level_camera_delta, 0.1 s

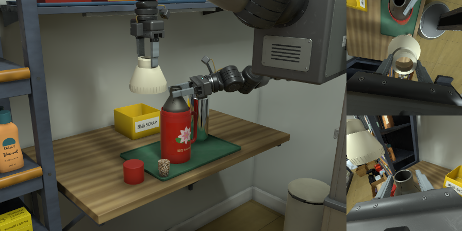R 2 333 1244, -97 17 -19, -19 0 98, 60. L -76 202 1111, 0 100 1, 62 1 -78, 58. Base. Camera 588, 0 32 95, 100 0 0

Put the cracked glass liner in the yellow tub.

R502500500500500500474 L501499500500500500488 B500500500
